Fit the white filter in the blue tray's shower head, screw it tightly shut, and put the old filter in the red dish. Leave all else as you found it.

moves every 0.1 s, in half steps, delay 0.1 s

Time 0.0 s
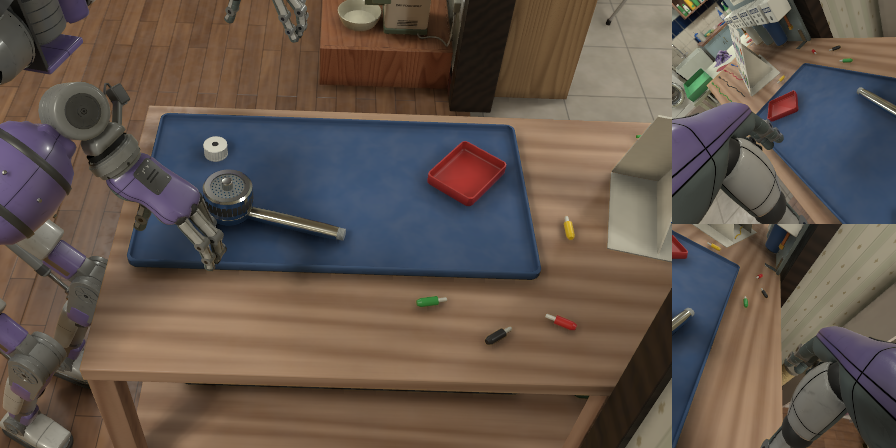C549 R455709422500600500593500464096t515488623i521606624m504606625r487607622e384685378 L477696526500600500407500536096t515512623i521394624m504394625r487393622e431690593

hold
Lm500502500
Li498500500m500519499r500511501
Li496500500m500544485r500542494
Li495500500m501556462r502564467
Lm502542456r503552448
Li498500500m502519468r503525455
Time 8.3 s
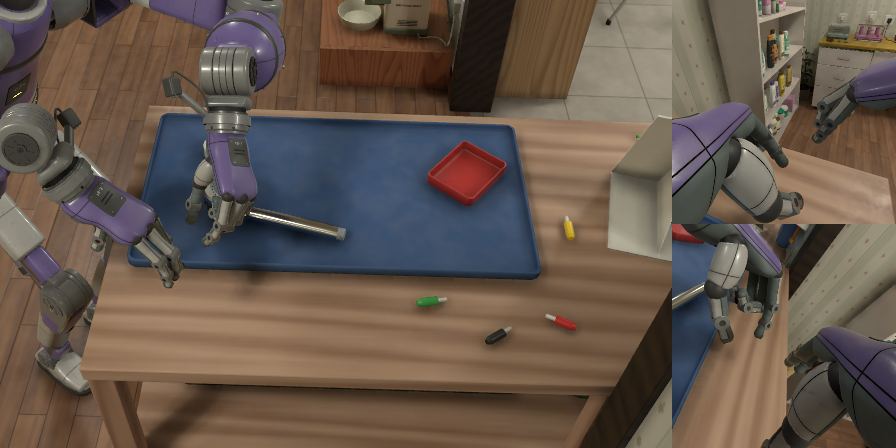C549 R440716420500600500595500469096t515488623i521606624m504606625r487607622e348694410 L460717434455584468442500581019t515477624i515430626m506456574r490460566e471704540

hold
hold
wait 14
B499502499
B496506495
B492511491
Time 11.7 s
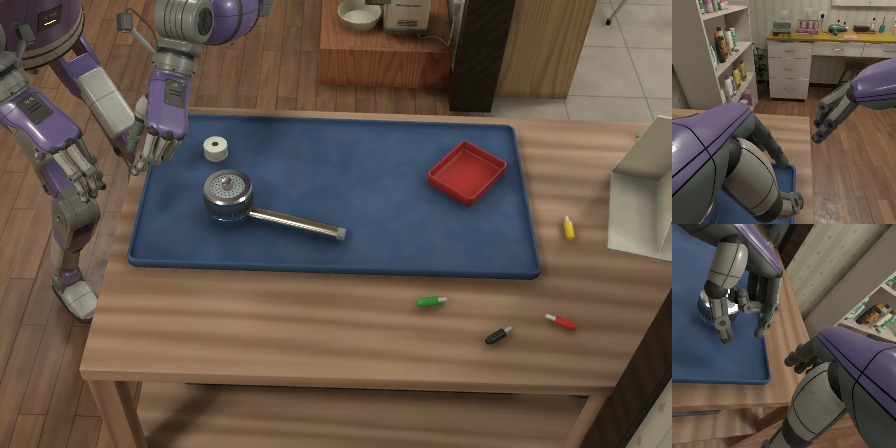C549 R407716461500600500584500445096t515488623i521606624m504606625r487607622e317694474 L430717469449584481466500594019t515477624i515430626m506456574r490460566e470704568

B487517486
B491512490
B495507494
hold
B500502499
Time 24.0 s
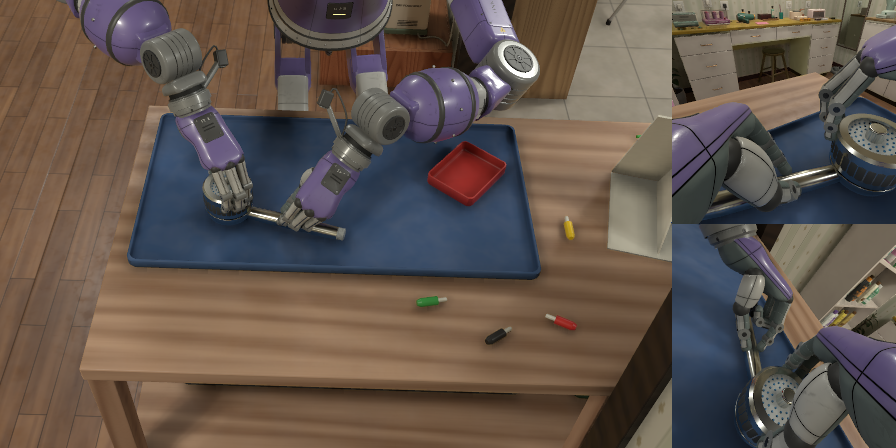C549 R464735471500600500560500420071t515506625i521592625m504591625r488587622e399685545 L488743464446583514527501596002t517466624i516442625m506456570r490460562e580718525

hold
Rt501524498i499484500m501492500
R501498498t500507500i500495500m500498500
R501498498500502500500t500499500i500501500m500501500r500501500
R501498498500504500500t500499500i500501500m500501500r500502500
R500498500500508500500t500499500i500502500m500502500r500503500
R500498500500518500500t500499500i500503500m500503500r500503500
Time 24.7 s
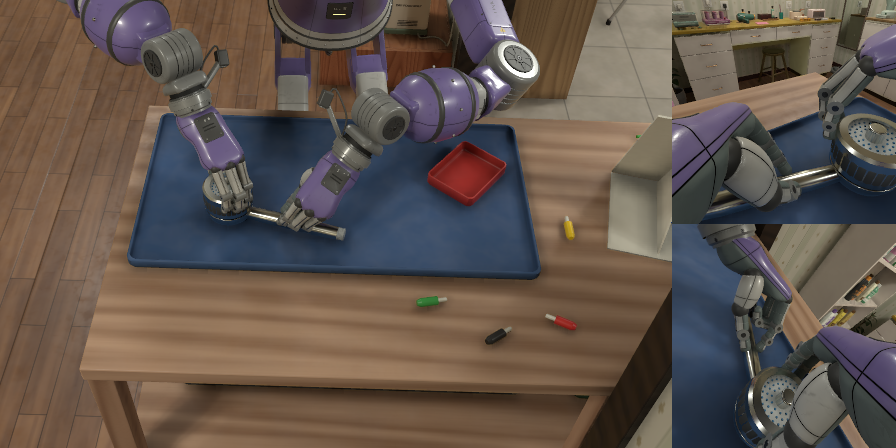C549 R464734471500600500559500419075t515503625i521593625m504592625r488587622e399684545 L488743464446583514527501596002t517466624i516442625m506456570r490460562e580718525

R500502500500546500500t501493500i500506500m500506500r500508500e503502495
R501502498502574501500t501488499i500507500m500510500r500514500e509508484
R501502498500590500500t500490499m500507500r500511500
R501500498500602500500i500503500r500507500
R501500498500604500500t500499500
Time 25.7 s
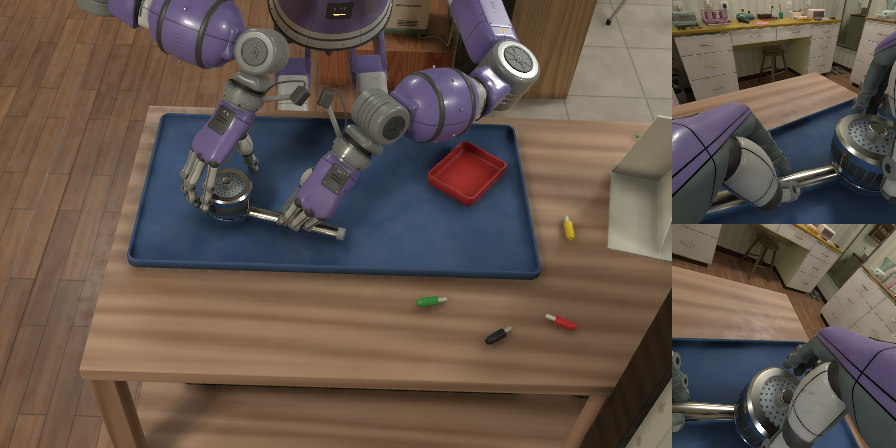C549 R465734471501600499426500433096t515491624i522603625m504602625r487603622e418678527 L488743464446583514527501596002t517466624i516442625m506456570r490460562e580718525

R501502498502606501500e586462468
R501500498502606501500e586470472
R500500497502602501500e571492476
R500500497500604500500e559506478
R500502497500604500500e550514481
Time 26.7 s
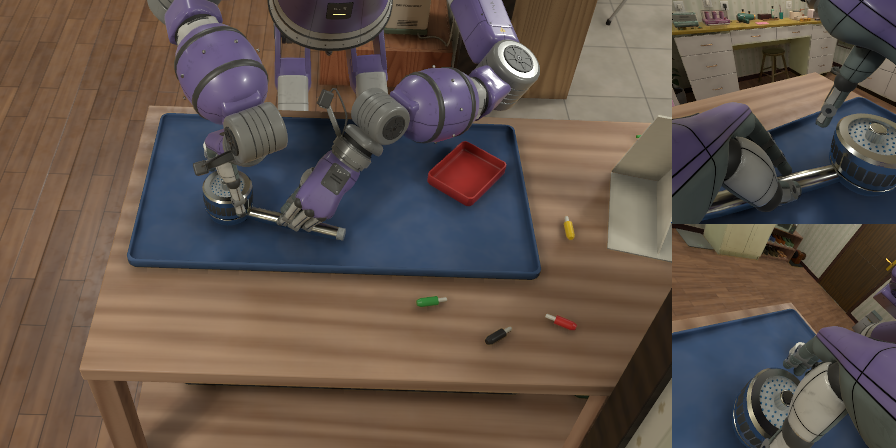C549 R465734471500600500464500593096t515491624i522603625m504602625r487603622e450675514 L488743464446583514527501596002t517466624i516442625m506456570r490460562e580718525

R497500498500574500500
R498500499500532500500
hold
hold
R497502500501496498500t500502501m500499500
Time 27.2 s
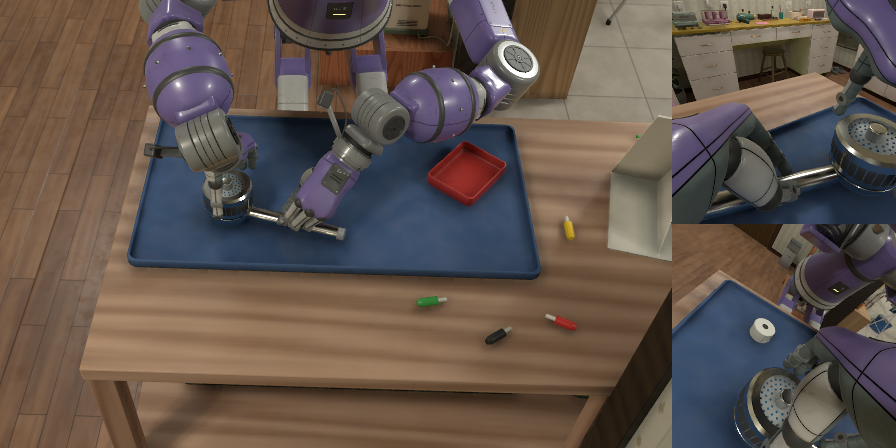C549 R465734471500600500516500599096t515491624i522603625m504602625r487603622e446678514 L488743464446583514527501596002t517466624i516442625m506456570r490460562e580718525

R499504502501494498500t500508500i499495500m500493500r500494500
R500504500500494500500t500513500i499490500m500488500r500489500
Rt500511500i500489500m500488500r500489500
R498500499500494500500t500505500i500490500m500494500r500489500
R498500499500484500500t500499500i500496500m500495500r500496500
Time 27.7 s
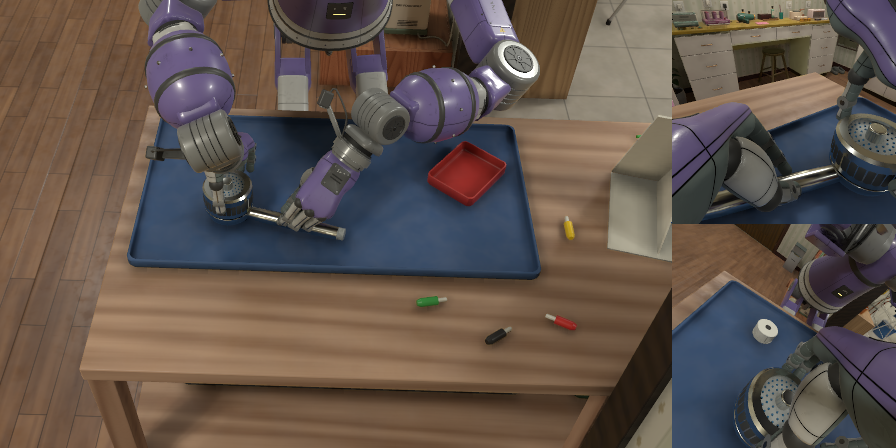C549 R464735471500600500513500599075t515502624i521593626m504592625r488594622e446678514 L488743464446583514527501596002t517466624i516442625m506456570r490460562e580718525

R501500498500450500500t500509500i500498500m500498500r500496500
R501500498500416500500t501524499i500492500m501495499
R501500498500398500500t502537496i500484500m501492499e519470504
R501500498500396500500t501538495i500481500m501490499
R500500500499396502500t501538494i499479499m500487499r500498500
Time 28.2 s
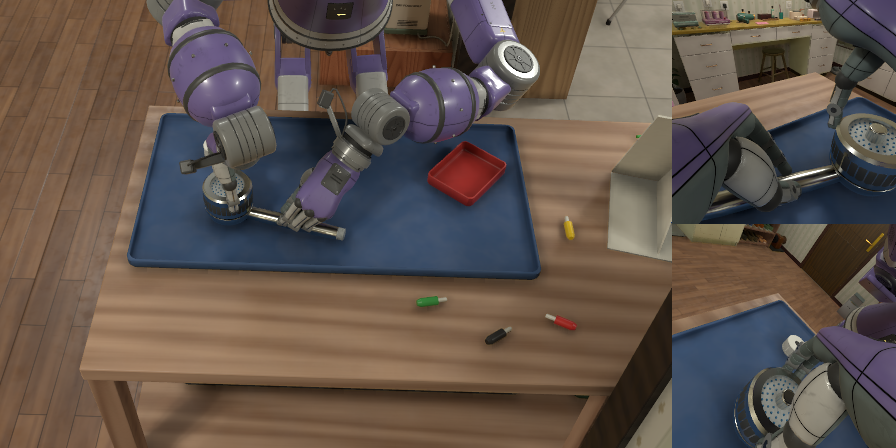C549 R465735471501600500459500591071t516504624i521591625m504591625r488587622e450675514 L488743464446583515527501596002t517466624i516442625m506456570r490460562e580718525

R500500500499396502500t501537494e481454521
R499500502500398500500
R499500502502396501500t502535495e451474524 Lt497493498m500500499r500499499
R499500502502396501500t501534495i500480500m501488499e432496523
R499500502500398500500t501532496i500481500m501489499e418510526
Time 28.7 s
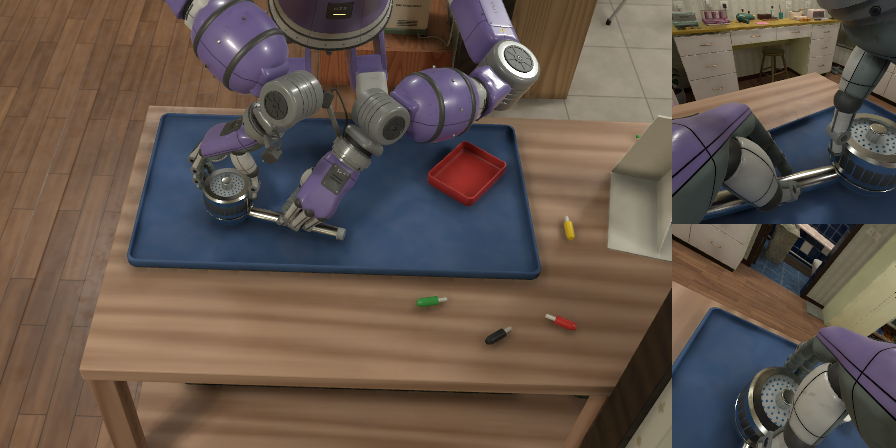C549 R465734471500600500402500518071t516505625i521591625m503590625r488586622e443665520 L488743464446583514527501596002t517466624i516442625m506456570r490459562e580718525

R497500500501396498500t500531496i500482500e408524530
R498500499500398500500e405538534
R498500499500396500500e402546541
R497500500498398499500
R497500500500396497500e413546558
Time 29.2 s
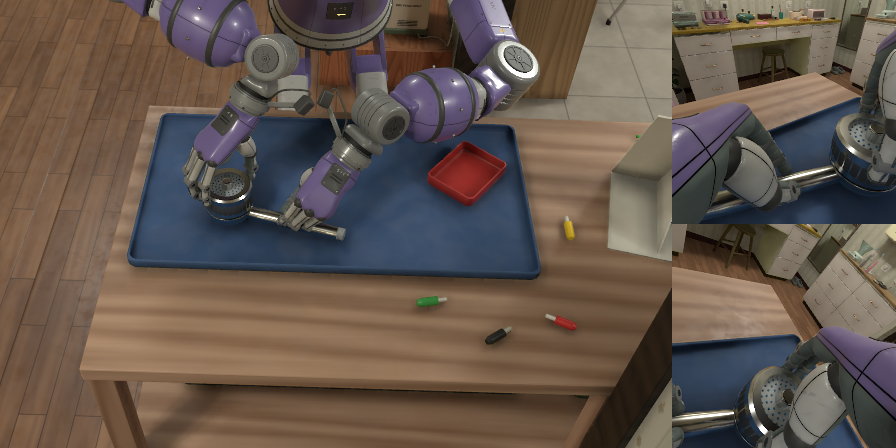C549 R465734471499600501429500429071t515505625i521591626m504591625r488585622e420672528 L488743464446583514527501596002t517466624i516442625m506456569r490459561e580718525

R498500499501398498500
R497500498500398500500
R497500498500398497500
R497500498500402497500
R497500498500408497500
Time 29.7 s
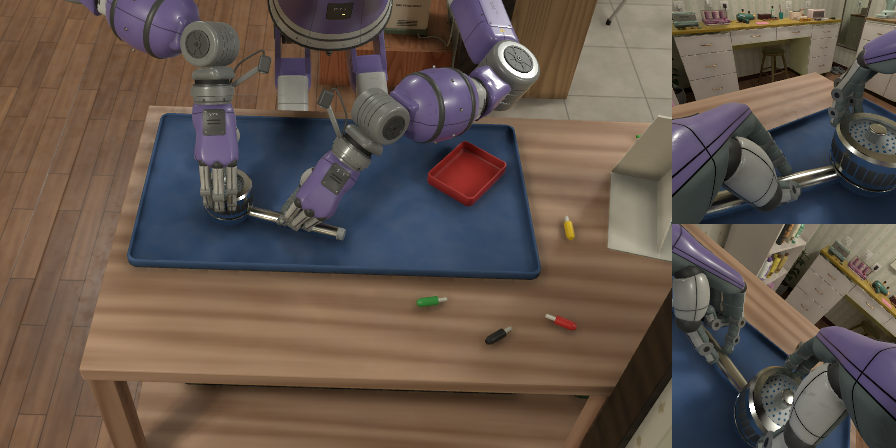C549 R464734472499600500518500402071t515505625i521591626m504591625r488585622e401682542 L488743464446583514527501596002t517466624i516442625m506456569r490459561e580718525

R498500496500436497500
R498500496500474497500
hold
hold
R500498497t501528497i499483500m500489499
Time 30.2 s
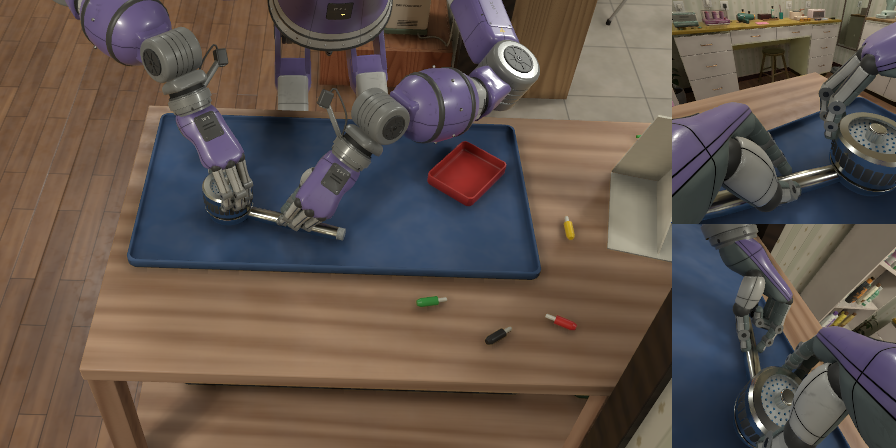C549 R464734471500600499560500420071t515505625i522591626m504591625r488585622e399686545 L488743464446583514527501596002t517466624i516442625m506456569r490459561e580718525

Rt500513500i499492501m500495500
Rt500499500i500501500m500501500
R498498499500504500500t500499500i500501500r500501500
R498500499500510500500t500499500i500502500m500502500r500502500
R500500500500518500500t500499500i500502500m500502500r500504500
R502502501503546500500t500497500i500503500m500504500r500505500
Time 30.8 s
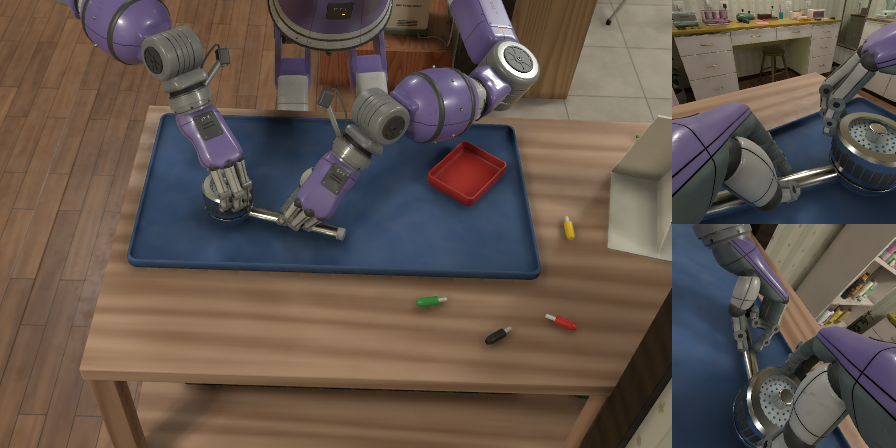C549 R464734471500600499556500417076t515503624i522594626m504593626r488587622e399686545 L488743464446583514527501596002t517466624i516442625m506456569r490459561e580718525

R501502498503574500500t500489500i500508500m500509500r500513500
R501502498500592500500t500489500i499506500m500509500r500514500
R501502498499602502500i499505499m500506499
R501500498500604500500i499500500m500502500
R502500497500606500500
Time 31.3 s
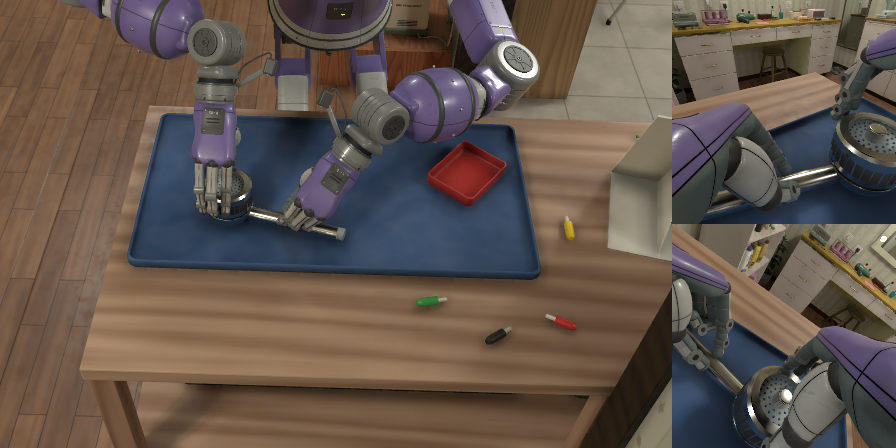C549 R464734471500600500485500401095t515491624i521600626m504603625r487603622e403682540 L488743464446583514527501596002t517466624i516442625m506456569r490459561e580718525

R502502497500606500500
R503502500502604501500e584476439
R503502500502606501500e588478444
R501502498502604501500e590468456
R501504498502604501500e587466466
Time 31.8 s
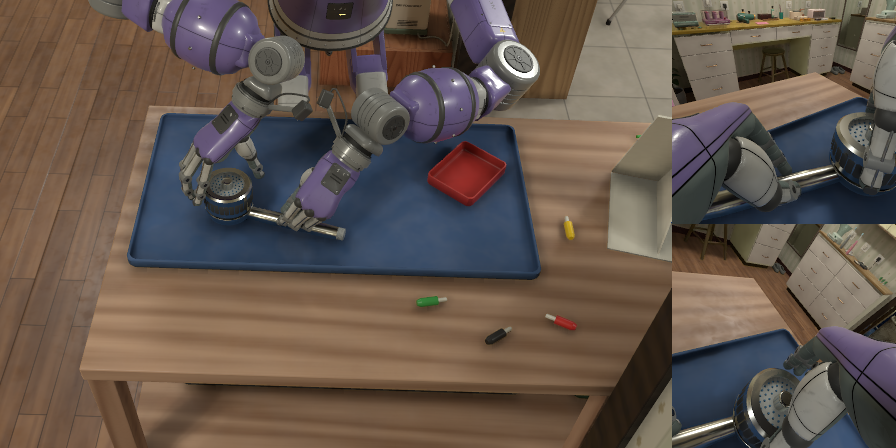C549 R465734471501600500410500457096t515491624i521602626m504603626r488603622e423677524 L488743464446583514527501596002t517466624i516442625m506456569r490459561e580718525

R501500498502602501500e580476473
R500500497502602501500e571492476
R500500497500604500500
R500502497500604500500e548518480
R498504499500604500500e545510485
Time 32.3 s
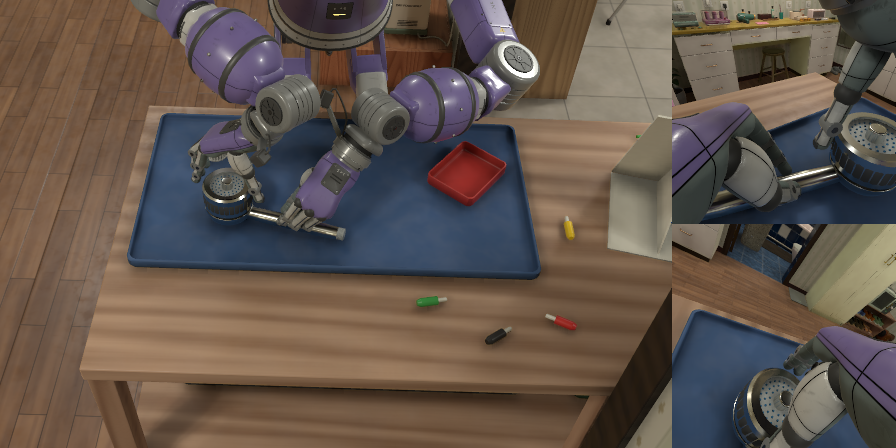C549 R465734471500600500413500550096t515491624i521602626m504603626r488603622e442673517 L488743464446583514527501596002t517466624i516442625m506456569r490459561e580718525

R500500497500604500500e540506489
R500500497500604500500e527508492
R500502497500602500500
R498502499500602500500
R498500499501574498500
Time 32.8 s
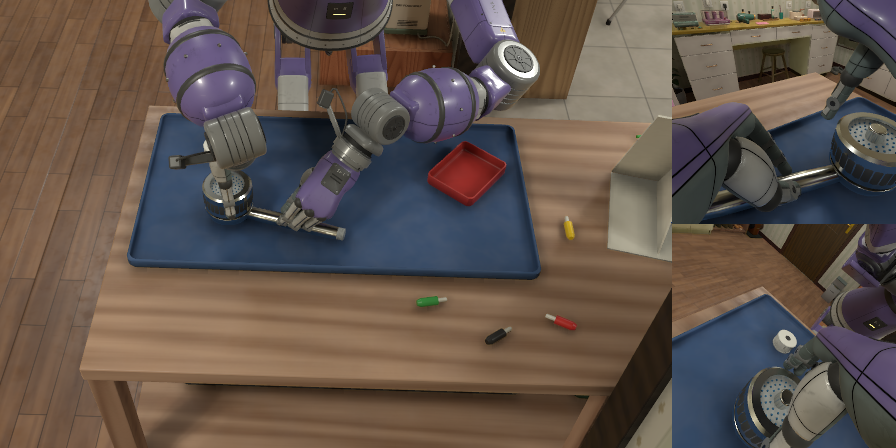C549 R465734471500600500492500600096t515491624i521602626m504603626r488603622e450676514 L488743464446583514527501596002t517466624i516442625m506456569r490459561e580718525

R498500499501530498500
R501500498500506500500
hold
Rt500502501i500501500
R500502500500498500500t500508501i500496500m500494500r500495500
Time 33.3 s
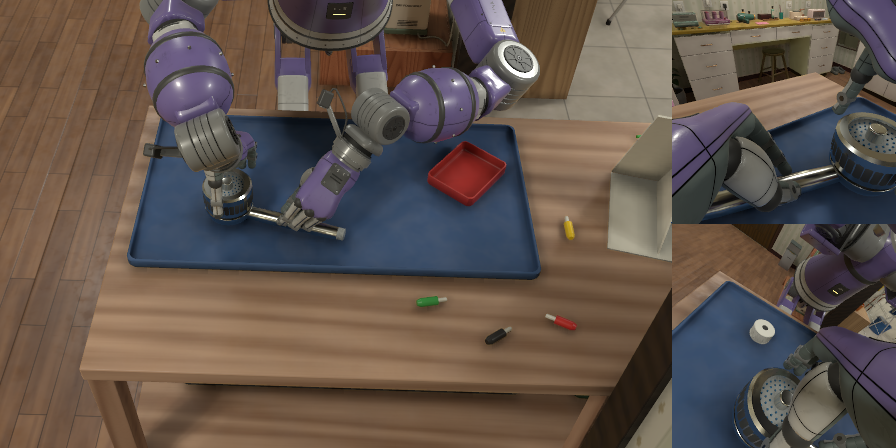C549 R464734471500600500516500599096t515491624i521602626m504603626r488603622e446678514 L488743464446583514527501596002t517466624i516442625m506456569r490459561e580718525

R500504500500496500500t500513501i500490500m500489500r500489500
R500504500500494500500t500511500m500489500r500489500
Rm500489500r500489500
R500500500500494500500t500490498i501507499m500495500r500496500
R500500500500490500500t500497500i500501500m500500499r500497500
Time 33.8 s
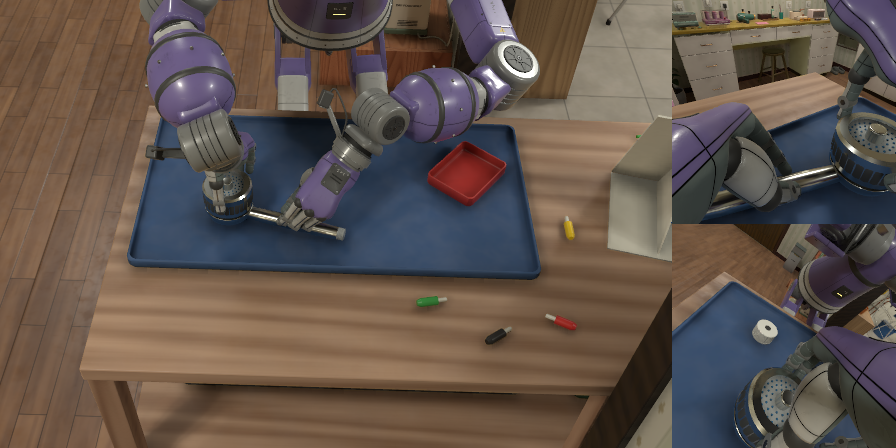C549 R464734471500600500512500599075t515502625i521592626m504591626r488589622e446678514 L488743464446583514527501596002t517466624i516442625m506456569r490459561e580718525

R501500498500462500500t500515501i500491501m500497500
R501502498500426500500t501533499i500481500m500493499
R501500498500402500500t502537496i500480499m501490499
R501500498500394500500m501489499e509462511
R500500500500394500500t500533496i499481500m501488499r500498500
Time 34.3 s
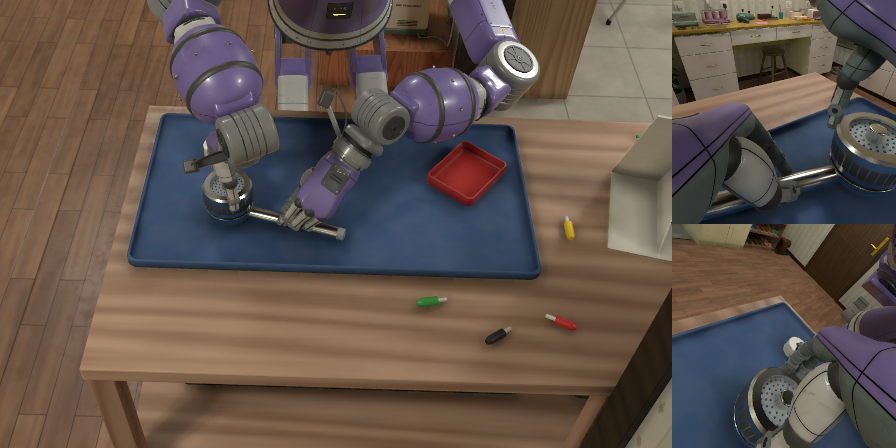C549 R465734471500600500456500590071t516505625i521591626m504591625r488588622e450675514 L488743464446583515527501596002t517466624i516442625m506456569r490459561e580718525

R500500500500396500500
R500500500500396500500
R500500500500398500500e454472524
R500500500500396500500e438484525
R500500500500396500500e426500526
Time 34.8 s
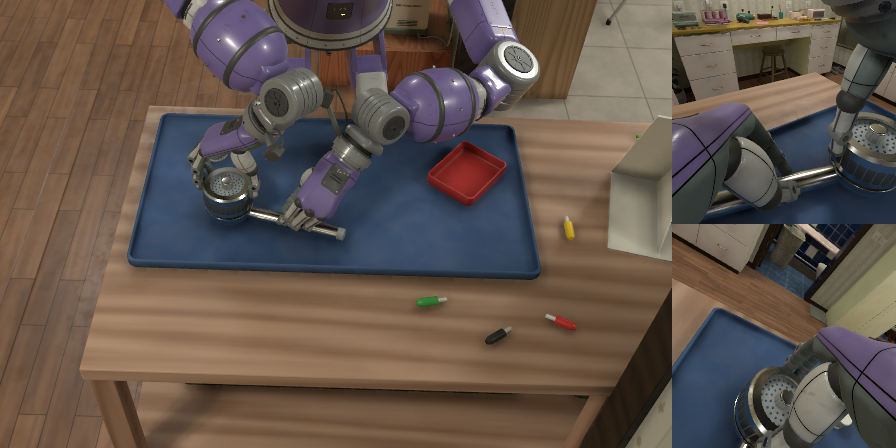C549 R465734471500600500401500515071t516505625i521591626m504591625r488586622e444665519 L488743464446583515527501596002t517466624i516442625m506456569r490459561e580718525

R499500502500396500500e412520528
R499500502500396500500e404536533
R498500499501396498500e402546539
R498498499501396498500
R498498499498396499500e410550554
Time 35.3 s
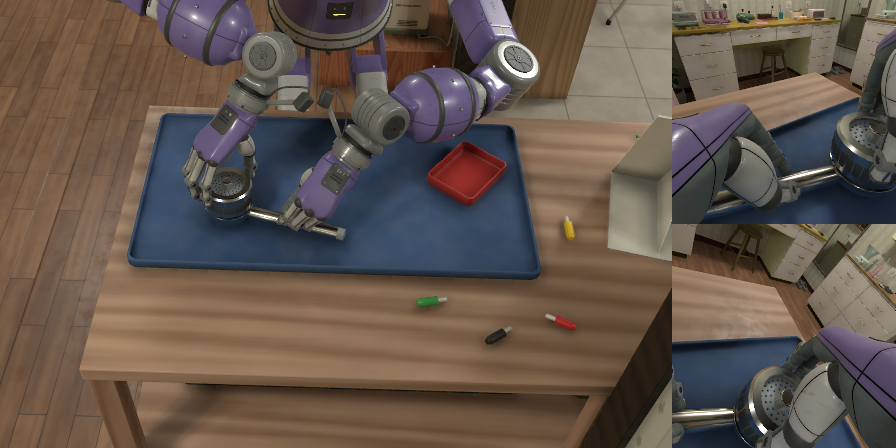C549 R465734471500600501432500427071t516505625i521591626m504591625r488586622e421671527 L488743464446583514527501596002t517466624i516442625m506456569r490459561e580718525

R498498499498396499500
R497496498501398498500
R497496498501398498500
R497496498501400498500
R497494498501406498500
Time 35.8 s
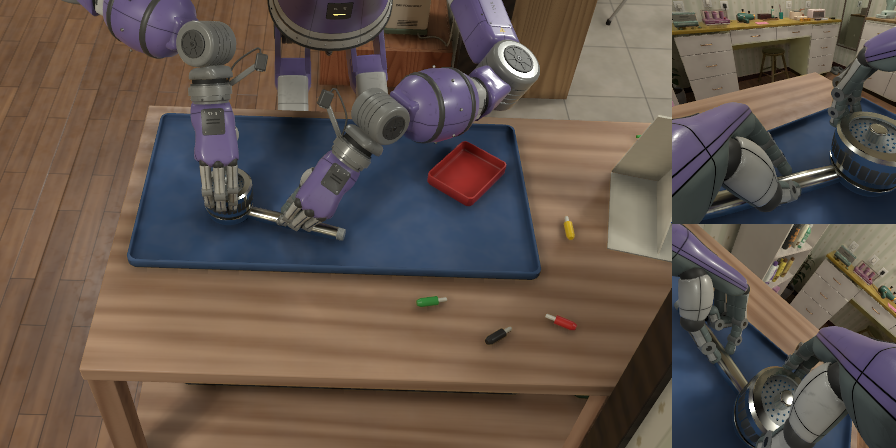C549 R464734472499600500521500402071t516505625i521592626m504591625r488586622e402682542 L488743464446583515527501596002t517466624i516442625m506456569r490459561e580718525

R498494496500426497500
R498494496500464497500t500531496i499479499m501486498
R500494497
hold
hold
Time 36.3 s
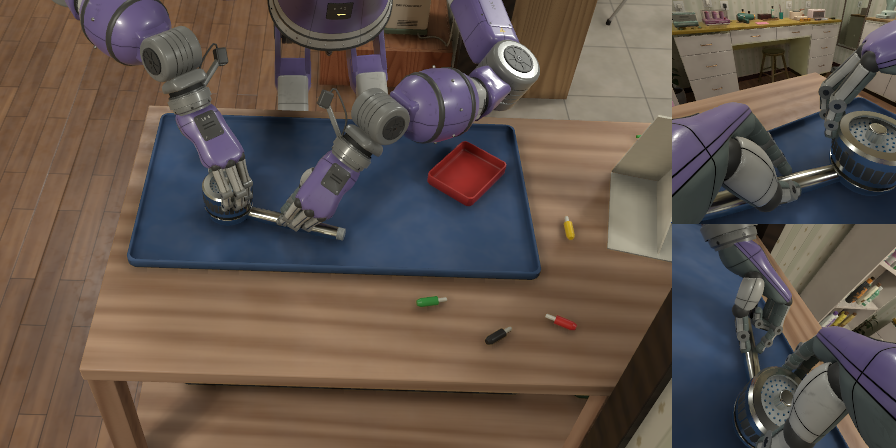C549 R464733471500600500560500420071t516505625i522591626m504591625r488586622e399686545 L488743464446583514527501596002t517466624i516442625m506456569r490459561e580718525

R498496499t500518499i499489500m500493499
R498498499t500502500i500499500m500499500
Rt500499500i500501500m500501500r500501500
R500498500500504500500t500499500i500501500m500501500r500502500
R500500500500508500500t500499500i500502500m500502500r500503500
R500502500500518500500t500498500i500502500m500503500r500504500
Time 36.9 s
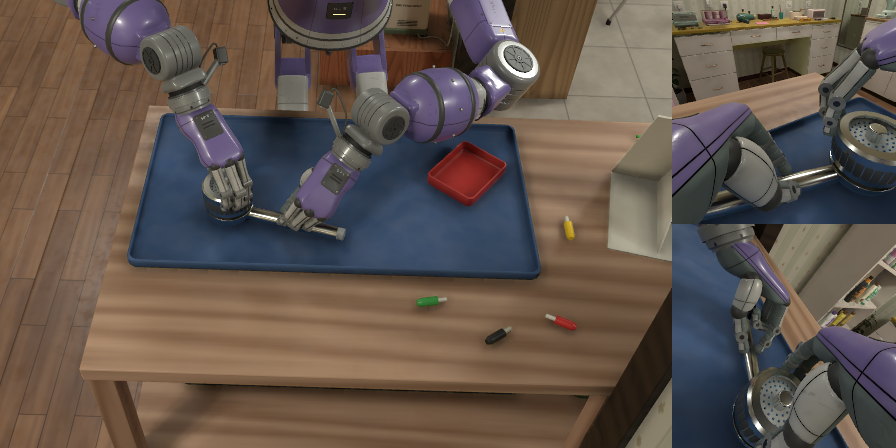C549 R464733471500600499559500419075t516503625i522593626m504593625r488587622e399686545 L488743464446583514527501596002t517466624i516442625m506456569r490459561e580718525

R500504500503546500500t500491500i499505501m500509500r500512500
R500504500503574500500t500490500i499508500r500514500
R501502498500592500500m500506500
R503500500499602502500t500497499
R504500498500606500500
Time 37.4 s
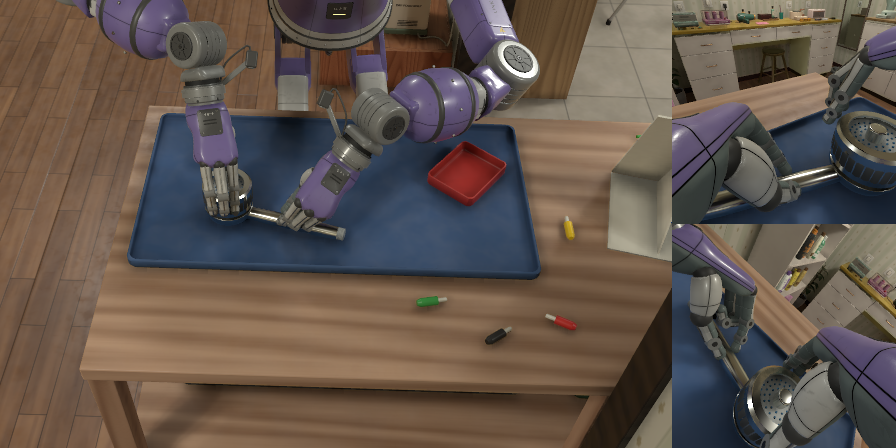C549 R464733471500600501514501401094t515493625i521601626m504602625r488602622e401684542 L488743464446583514527501596002t517466624i516442625m506456569r490459561e580718525

R502500497500606500500
R501502498502604501500e575474438
R501502498502604501500e582470443
R501502498502604501500
R501502498502606501500e588474454
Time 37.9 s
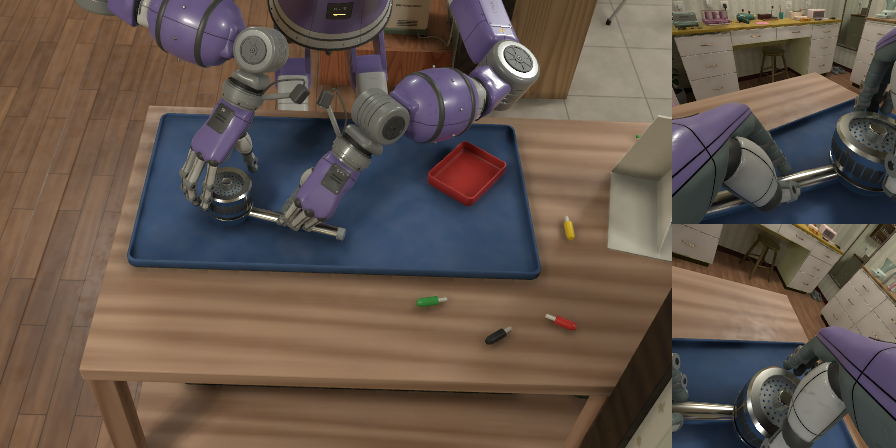C549 R464733471501600500426501432095t515491624i521601626m504602625r488603622e418677527 L488743464446583514527501596002t517466624i516442625m506456569r490459561e580718525

R503504500502606501500e591464464
R501498498500606503500
R500500497502604501500
R500502497500604500500e556514476
R500502497500602500500e556494486
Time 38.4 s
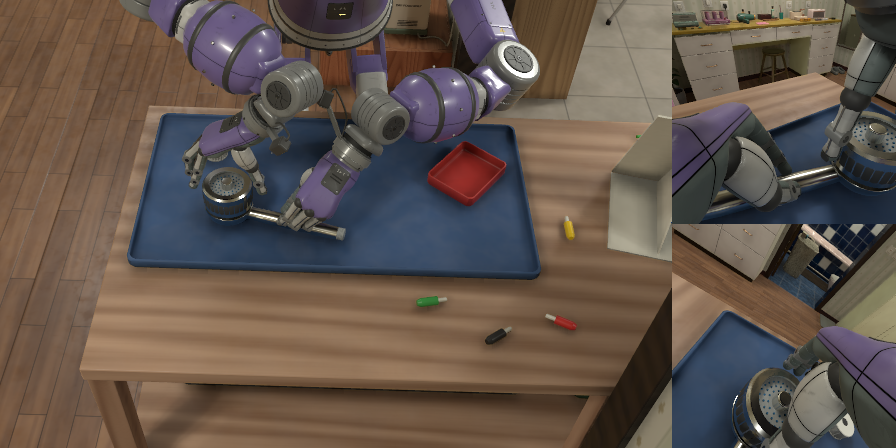C549 R465733471500600500403500524095t515491624i521601626m504602625r488603622e439674517 L488743464446583514527501596002t517466624i516442625m506456569r490459561e580718525

R500500497500600500500e550492491
R500500497500604500500e541504490
R498502499500606500500e527510490
R498502499500604500500
R500500497500602500500
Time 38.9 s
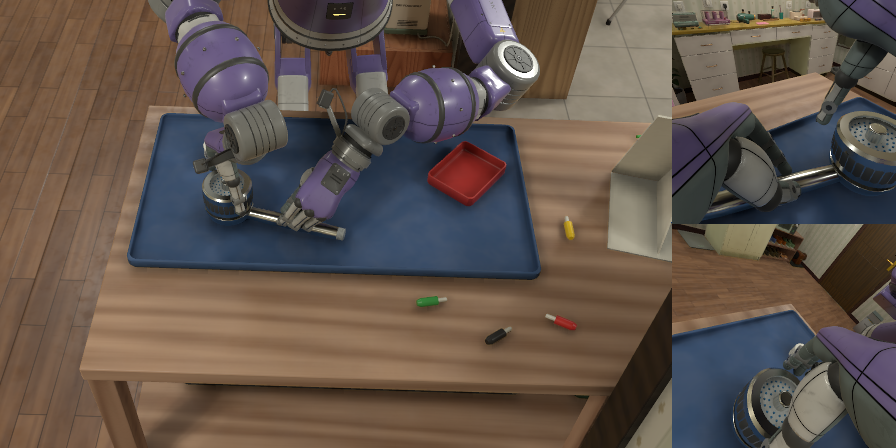C549 R464733471500600500464500593095t515491624i521601626m504602625r488603622e450675514 L488743464446583514527501596002t517466624i516442625m506456569r490459561e580718525

R498500499501572498500
R498500499501532498500
hold
R501502498
hold
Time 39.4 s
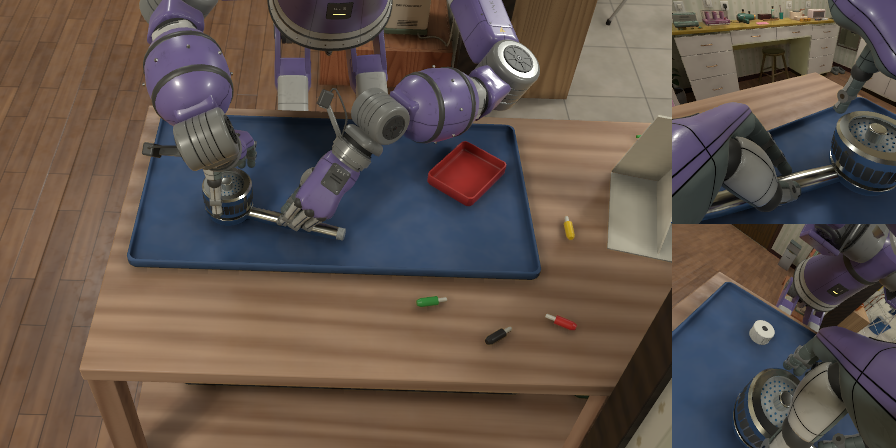C549 R464733471500600500516500599095t515491624i521601626m504602625r488603622e446678514 L488743464446583514527501596002t517466624i516442625m506456569r490459561e580718525

hold
R500502500500498500500t500506501i500499500m500497500r500498499
R500502500500496500500t500511501i500493500m500491500r500492499
R500502500500494500500t500513500i500492500m500488500r500489500
R500502500500494500500t499510500i500494499m500488500r500488500
R501502498500494500500t499499500i500493499m500495500r500494500
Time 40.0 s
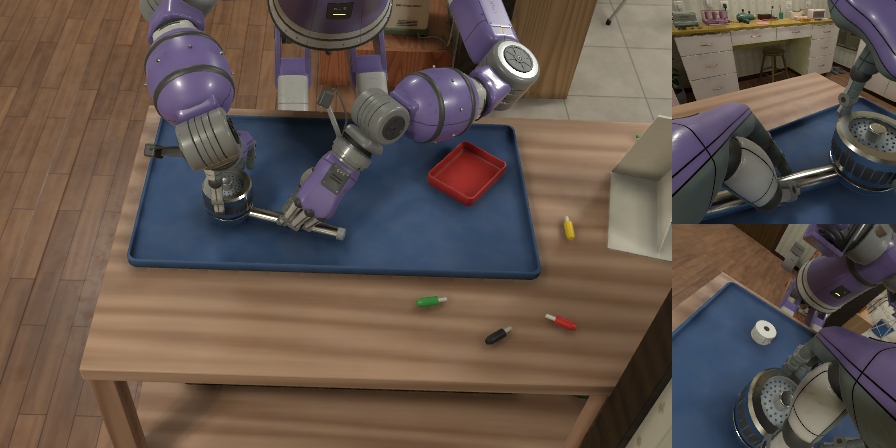C549 R464733471500600500513500599078t516501625i521594626m504594625r488596621e446678514 L488743464446583514527501596002t517466624i516442625m506456569r490459561e580718525

R501500498500486500500t499501500i500502500m500500499r500496500
R501500498500452500500t500515500i500497501m500497500
R501500498500416500500t501531498i500490501m500493500
R503500500500400500500t501538495i500482500m500489499e517468507
R502500501499396502500i500482500
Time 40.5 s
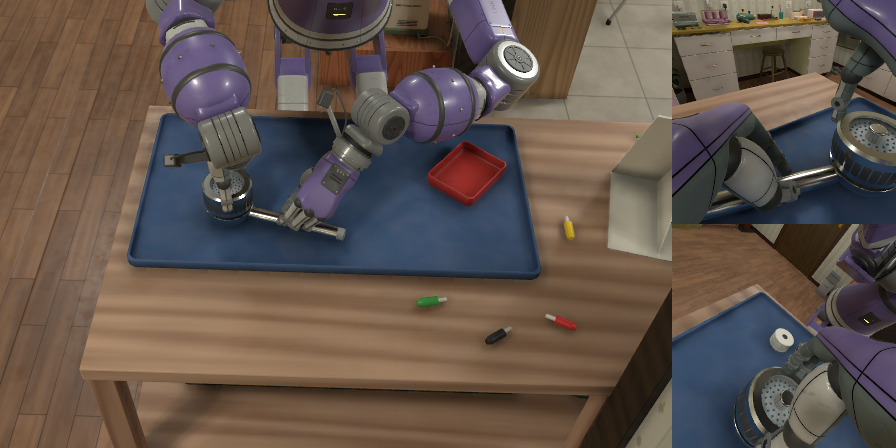C549 R464734471500600500478500598072t516504625i521592626m504591625r488588622e450676514 L488743464446583514527501596002t517466624i516442625m506456569r490459561e580718525

R499500502499394502500i499481500m501487499r500499500 Lt498492498
R499500502500396500500e478456521
R497500500502394501500
R497500500500394500500e447476524
R497500500500398500500e425500523
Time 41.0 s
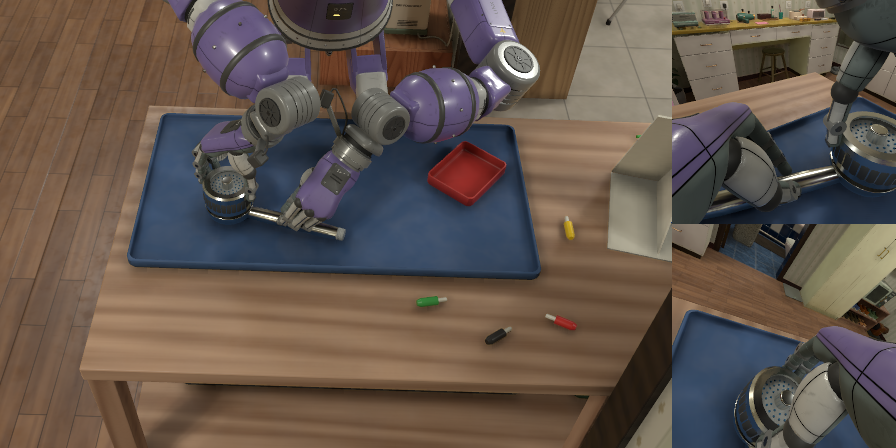C549 R465733471500600500407500537071t516506625i521592626m504591625r488588622e446665519 L488743464446583515527501596002t517466624i516442625m506456569r490459561e580718525

R497502500500394500500e414514525
R497502500500396500500e410522530
R496500499501398498500e404536535
R496500499500396500500e400550542
R497500498498394499500e402560549
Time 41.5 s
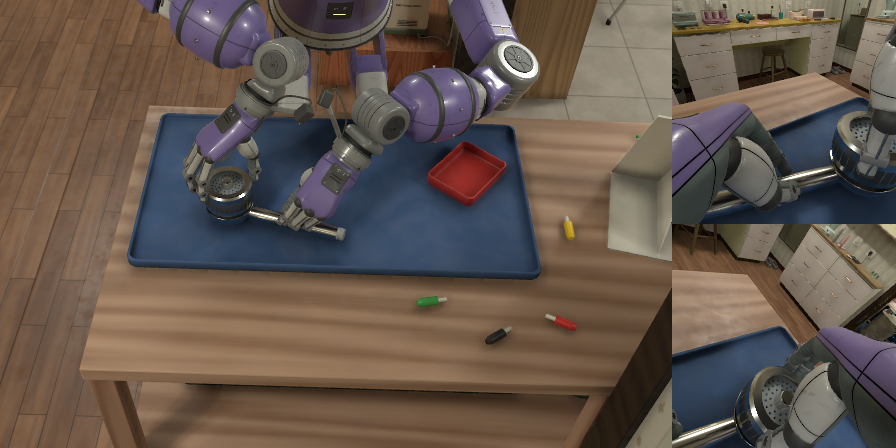C549 R465733471500600501416501445071t516506625i521592626m504592625r488587622e425669526 L488743464446583515527501596002t517466624i516442625m506456569r490459561e580718525

R497498498498394499500
R496498499500396500500
R497496498500394500500
R497496498500396497500
R497496498500400497500
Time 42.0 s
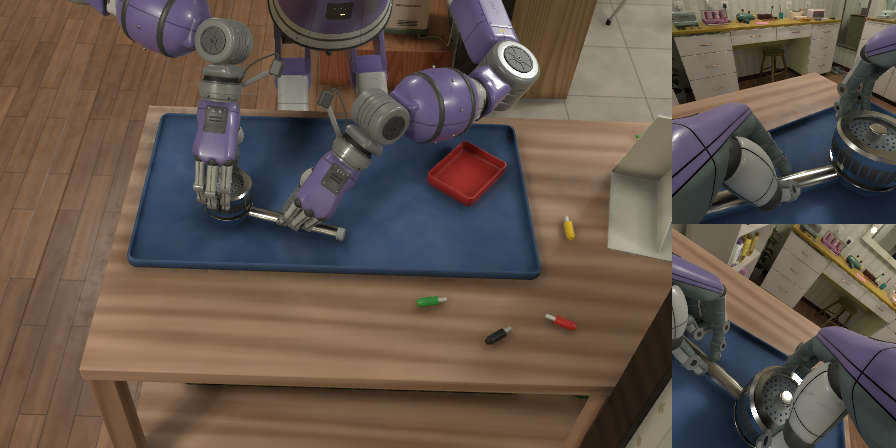C549 R465733472499600501498501400071t516506625i521592626m504592625r488587622e404681540 L488743464446583514527501596002t517465624i516442625m506456569r490459561e580718525

R497494498500406497500
R498496496500436497500e495504507 Lm500500499
R498498496498472499500
hold
hold
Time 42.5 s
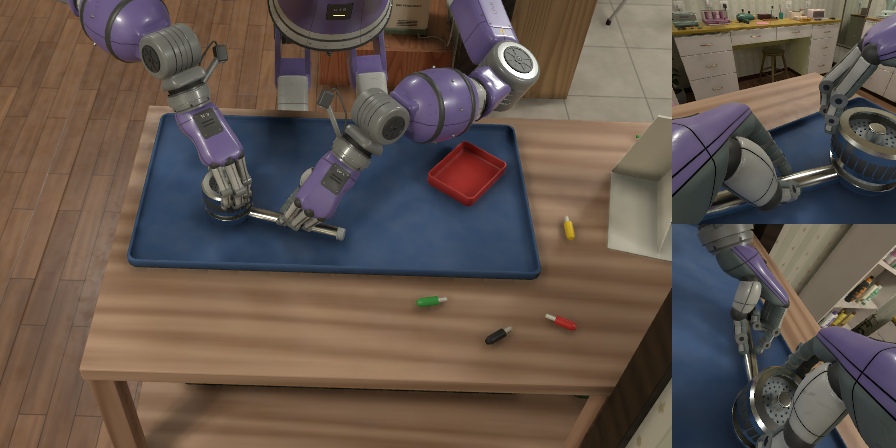C549 R464732471500600500560500420071t516506625i521592626m504592625r488587622e399685545 L488743464446583514527501596002t517465624i516442625m506456569r490459561e580719525

R501490498
R501476498501502498500
R500454500500504500500
R502442501500506500500
R509442511500506500500e504490498
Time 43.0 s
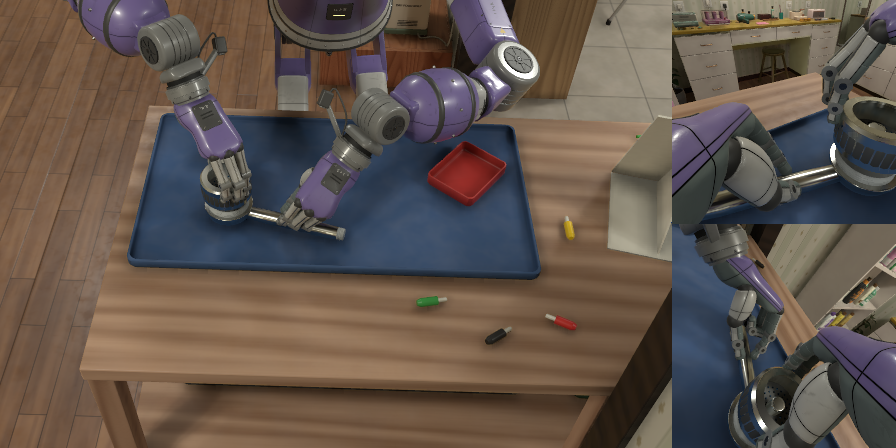C549 R464727471500600500559500419071t516507625i521592626m504592626r488587622e399683545 L488743464446583514527501596002t517465624i516442625m506456568r490459561e580719525

R520458527502508501500e499496502
R534480549500512500500
R548500568500514500500e497502505
R554514577500516500500e499502502
R553526574501516498500e503502495
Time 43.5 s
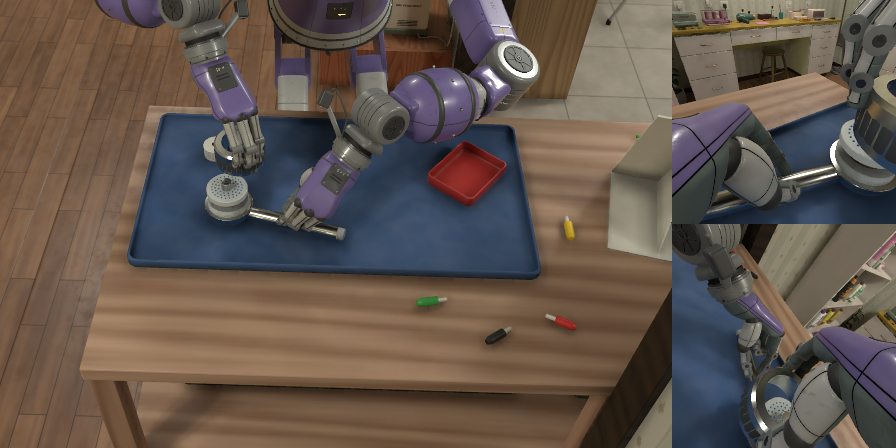C549 R471718482500600500551500414071t516507625i521592626m504592626r488588622e399682546 L488743464446583514527501596002t517465624i516442625m506456568r490459561e580718525

R540544555501512498500e503508492
R524564532503510500500e501512491
R511578515503508500500
R504576505500506500500
R500558500
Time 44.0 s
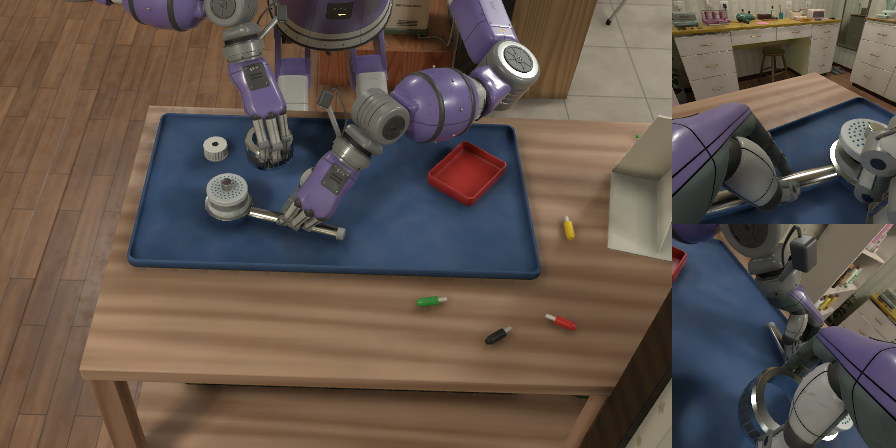C549 R480731494500600500541500409071t516507625i521592626m504592626r488588622e400684544 L488743464446583514527501596002t517465624i516442625m506456568r490459561e580718525

R501542498500502500500
R500526497
R500518497
hold
R500506500
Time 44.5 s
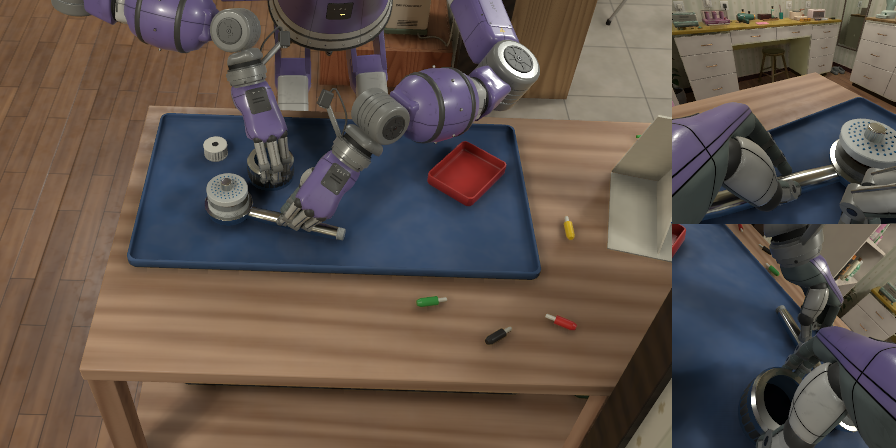C549 R481741494500600499540499408071t516507625i521592626m504592625r488588622e399689543 L488743464446583514527501596002t517465624i516442625m506456568r490459561e580718525

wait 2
R498504499t500525497i499485500m501489499
Rt500509500i500495500m500496500
R498502499t500499500i500501500m500501500r500501500
R498498499t500499500i500502500r500502500
R498488499t500499500i500502500m500502500r500503500
R500478500t500499500i500502500m500502500r500503500
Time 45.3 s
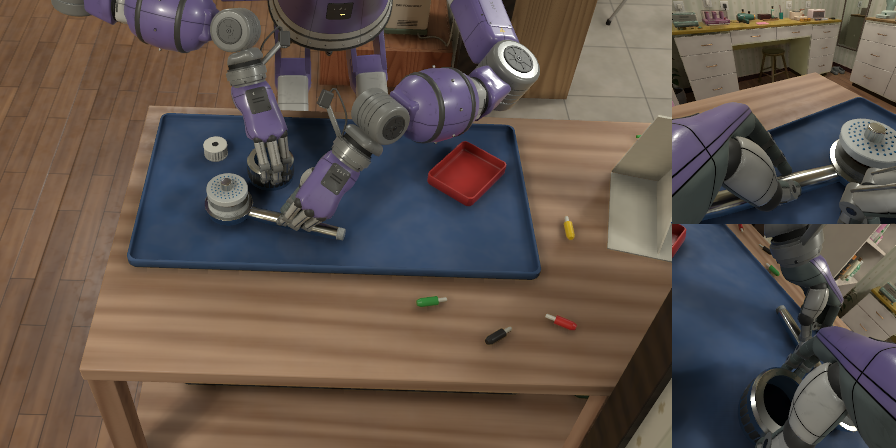C549 R481741495500600500540500408075t516504625i521594626m504594625r488589622e399689543 L488743464446583514527501596002t517465624i516442625m506456568r490459561e580718525

R501470498t500493500i500506500m500506500r500507500
R501468498t500491500i500507500m500506500r500510500
R500480497m500503500r500508500
Ri499500500
Ri500497500
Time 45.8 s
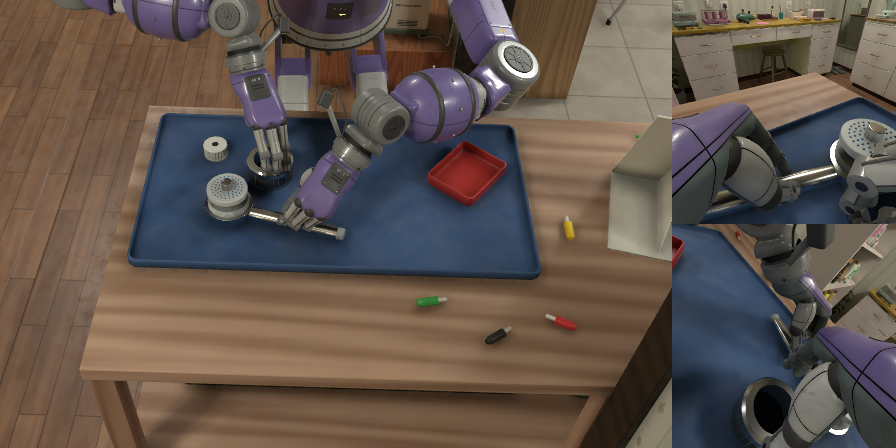C549 R481735495500600500540500408091t515495625i521602626m504600625r488599622e400686544 L488743464446583514527501596002t517465624i516442625m506456568r490459561e580718525

R500500500i500498500
R500498500t500502500m500498500r500498500
R501490498500502500500t500507500i500495500m500492500r500492500
R500482497500504500500t500511500i500489500m500488500r500488500
R496470495500504500500t499510500m500488500r500489500e503480502
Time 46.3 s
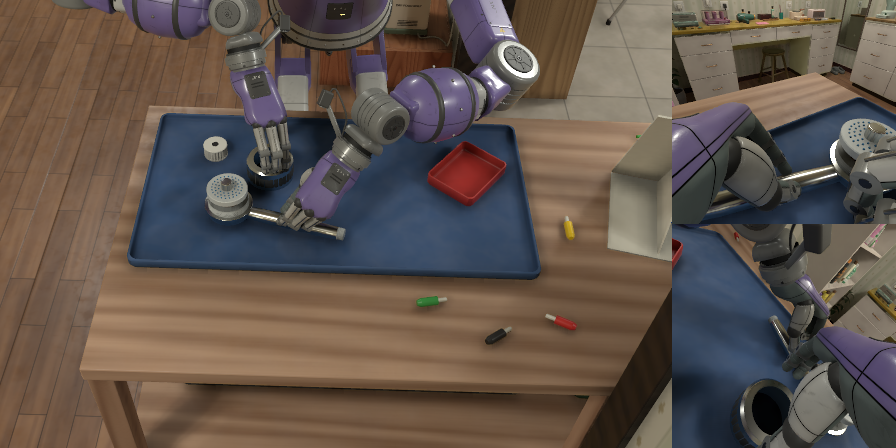C549 R481733494500600500539500408081t516499625i521596626m504595625r488595622e400686544 L488743464446583514527501596002t517465624i516442625m506456568r490459561e580718525

R492464490502506501500t499510500i500491500m500488500r500488500
R488466479502510501500t500510500i500490500m500488500r500488500
R480476466500512500500t500509500i500490500m500488500r500488500
R469486454500514500500t500508500i500490500m500493500r500493500
R463496445500518500500t500509500i500490500m500495500r500495500
